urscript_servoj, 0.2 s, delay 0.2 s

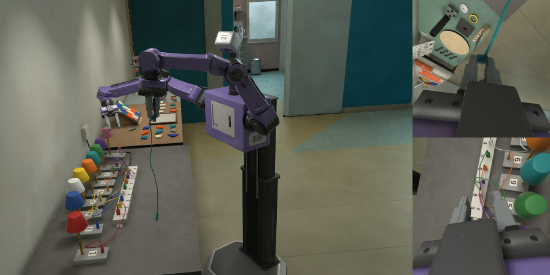R joints 130 61 31 58 12 -109 -63, 532 -469 1116, 6 64 -77, 99 -15 -5, 41. L joints 153 -1 22 56 -1 -112 -37, 588 212 1365, 24 42 -88, -97 7 -23, 16. Torso joints 815. Base. Camera 1104 1406 1757, -49 -79 -36, -84 54 -4
servoj([2.2751, 1.0635, 0.5361, 1.0159, 0.2085, -1.8983, -1.1003]) # right
rq_move(145) # right
servoj([2.6628, -0.0195, 0.3913, 0.9834, -0.0138, -1.9559, -0.6519]) # left
rq_move(212) # left
set_torso([0.815])
set_base([0.000, 0.000, 0.0000])

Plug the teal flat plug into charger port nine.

servoj([2.2732, 1.0618, 0.5367, 1.0144, 0.2097, -1.8984, -1.1003]) # right
servoj([2.6509, -0.0276, 0.4678, 0.7764, 0.2539, -2.1783, -0.5938]) # left
rq_move(255) # left
set_base([0.000, 0.000, -0.0005])
